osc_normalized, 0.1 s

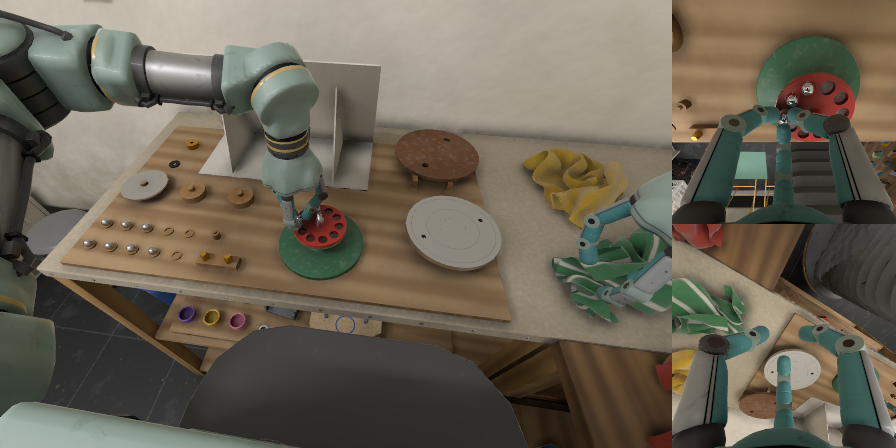R 325 -294 1047, 0 0 -100, 0 100 0, 40, tips 0 -28 146, 24 14 147, -24 14 147. L 445 127 951, 0 0 -100, 49 -87 0, 12, tips 0 13 146, 12 -7 146, -12 -7 147. Base. Head 8 50. Camera 102 10 1357, 63 9 -77, 14 -99 0

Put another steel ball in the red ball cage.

[0.000, 0.000, 0.000, 0.000, 0.000, 0.000, 0.44, 0.000, 0.000, 0.000, 0.000, 0.000, 0.000, 0.000, 0.000, 0.000, -0.010, 0.043, 0.031, 0.001, 0.001, 0.027, 0.78, 0.000, 0.009, 0.001, 0.006, -0.007, 0.001, -0.009, -0.008, 0.002, 0.000, 0.000, 0.000, 0.000, 0.000]
